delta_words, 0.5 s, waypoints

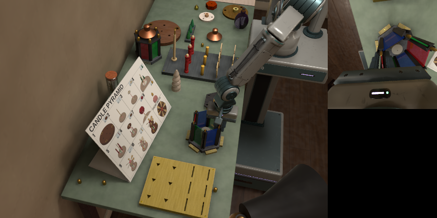R 214 1048 804, 0 100 0, -97 0 24, 18. Base. Camera 1145, 0 76 65, 100 0 0

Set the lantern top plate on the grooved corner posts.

R right 2 up 70 away 16 cw 2 B500500500
